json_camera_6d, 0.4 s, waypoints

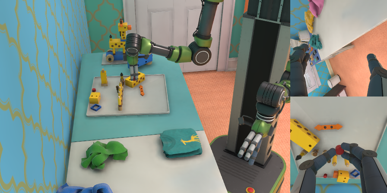R -61 -104 1773, 4 83 55, 17 54 -82, 9, tips 0 -14 145, 12 14 146, -12 12 147. L 359 215 1178, -43 90 -11, 43 31 85, 126, tips 0 75 145, 12 -74 147, -12 -74 147. Base. Camera 1029, -4 -83 -56
{"right": {"position": [-0.061, -0.104, 1.773], "rotation": [0.984, -0.127, 0.126, 0.175, 0.541, -0.823], "gripper": 0.009, "thumb": [0.000, -0.014, 0.145], "index": [0.012, 0.014, 0.146], "middle": [-0.012, 0.012, 0.147]}, "left": {"position": [0.359, 0.215, 1.178], "rotation": [-0.793, -0.317, 0.520, 0.431, 0.311, 0.847], "gripper": 0.126, "thumb": [0.000, 0.075, 0.145], "index": [0.012, -0.074, 0.147], "middle": [-0.012, -0.074, 0.147]}, "base": [0.000, 0.000, 0.000]}

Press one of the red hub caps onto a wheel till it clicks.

{"right": {"position": [-0.032, -0.211, 1.885], "rotation": [0.998, -0.062, 0.020, 0.051, 0.558, -0.828], "gripper": 0.000, "thumb": [0.000, -0.004, 0.140], "index": [0.012, 0.004, 0.143], "middle": [-0.012, 0.002, 0.143]}, "left": {"position": [0.359, 0.215, 1.178], "rotation": [-0.793, -0.317, 0.520, 0.431, 0.311, 0.847], "gripper": 0.126, "thumb": [0.000, 0.075, 0.145], "index": [0.012, -0.074, 0.147], "middle": [-0.012, -0.074, 0.147]}, "base": [0.000, 0.000, 0.000]}
